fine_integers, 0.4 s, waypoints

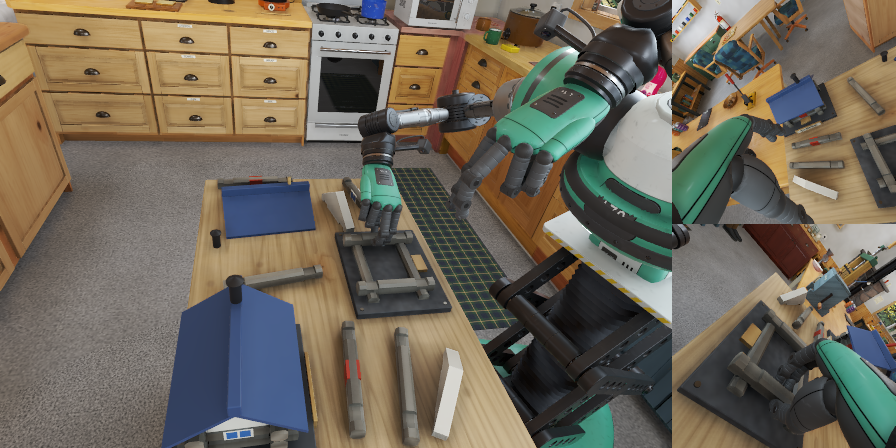R 417 -240 784, 17 12 -98, 23 96 16, 15, tips 15 31 124, 23 61 125, 6 61 125, -10 42 56, -22 42 51. L 429 -3 1033, 0 0 -100, -100 0 0, 96, tips 15 12 123, 24 -105 124, 6 -106 125, -10 -40 66, -21 -39 60. Base. Camera 798 275 1280, -39 -70 -60, -90 42 10
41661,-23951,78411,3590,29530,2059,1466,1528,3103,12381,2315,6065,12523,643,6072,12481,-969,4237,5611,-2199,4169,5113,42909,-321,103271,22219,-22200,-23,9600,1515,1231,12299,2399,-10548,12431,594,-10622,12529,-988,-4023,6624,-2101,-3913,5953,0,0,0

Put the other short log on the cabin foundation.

41610,-23940,77998,3594,29515,2065,2,1603,4355,12023,2219,5415,12328,589,5471,12231,-982,4184,5665,-2155,4131,5142,42882,-316,103289,22220,-22200,-16,9600,1511,1201,12308,2364,-10559,12427,550,-10623,12529,-996,-4033,6564,-2074,-3913,5936,0,0,-1
